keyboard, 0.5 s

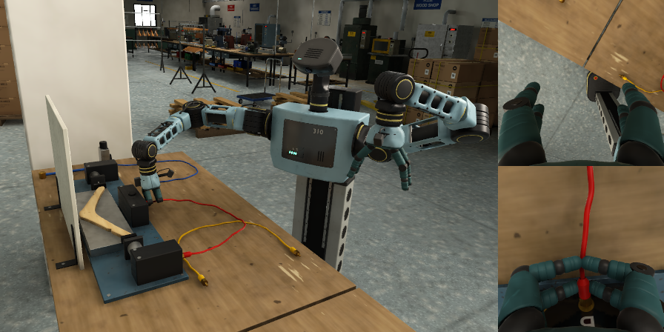R -332 653 1345, 9 99 5, 41 0 -91, 0, tips 19 -6 107, 19 7 108, -19 16 107, -19 -9 108. L 336 344 914, -1 100 0, -85 0 52, 112, tips 19 66 131, 19 -66 131, -19 -66 131, -19 66 131. Base. Camera 1466, 1 34 94, 100 -4 0

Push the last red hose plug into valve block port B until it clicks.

R> a2 s1 L> d1
